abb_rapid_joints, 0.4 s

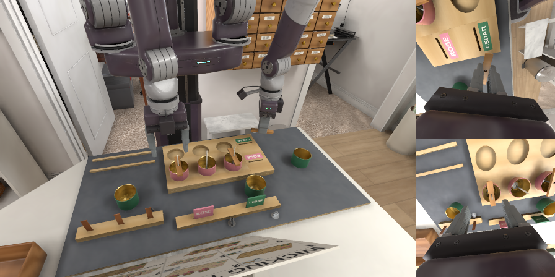R joints -22 32 26 112 0 9 23, 356 -68 140, 1 0 -100, 0 100 0, 72. L joints 19 27 51 116 3 -13 45, 255 260 83, 0 1 -100, -92 40 1, 15. Torso joints 892. Base. Camera 796 -77 513, -76 20 -62, 24 97 1
T_ROB_R: MoveAbsJ [-22.2,32.2,25.8,112.4,-0.4,9.1,22.5], vmax, fine, tool0;
T_ROB_R: g_MoveTo 72.3;
T_ROB_L: MoveAbsJ [19.1,26.5,50.9,115.6,2.6,-13.0,44.5], vmax, fine, tool0;
T_ROB_L: g_MoveTo 15.3;
Set_torso [892.4];
Set_base [0.0,0.0,0.0];

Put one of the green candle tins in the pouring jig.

T_ROB_R: MoveAbsJ [-7.4,35.0,28.1,108.0,-0.8,8.7,8.2], vmax, fine, tool0;
T_ROB_L: MoveAbsJ [-2.6,21.6,42.3,118.9,4.4,-2.5,39.3], vmax, fine, tool0;
T_ROB_L: g_MoveTo 0.3;
Set_torso [890.9];
Set_base [0.1,0.1,0.0];
